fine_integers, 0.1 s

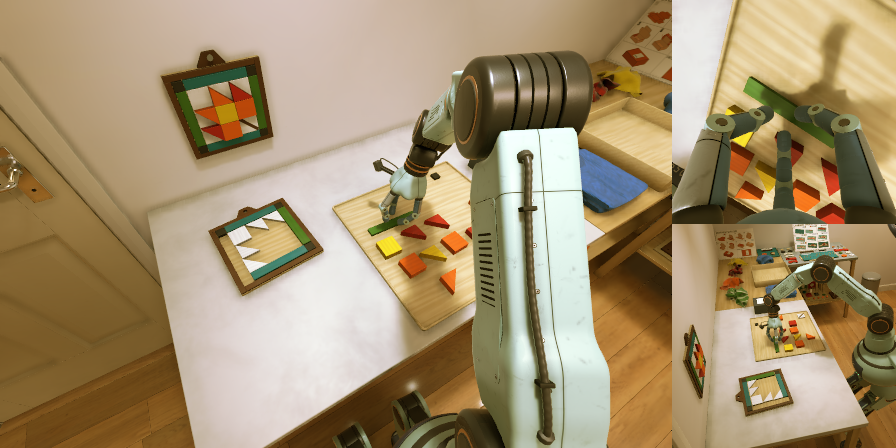R 473 -196 44, -1 25 -97, 3 -97 -25, 28, tips 0 -22 147, 19 11 147, -19 11 147. Base. Camera 45 177 664, 58 -27 -77, -43 -90 0
47340,-19603,4414,-28935,-418,120,2801,0,-2188,14671,1904,1121,14650,-1900,1115,14664,0,0,0

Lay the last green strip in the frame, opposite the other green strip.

47474,-19557,4214,-28949,-418,117,2798,0,-2153,14659,1914,1126,14646,-1913,1113,14659,-8,-9,0
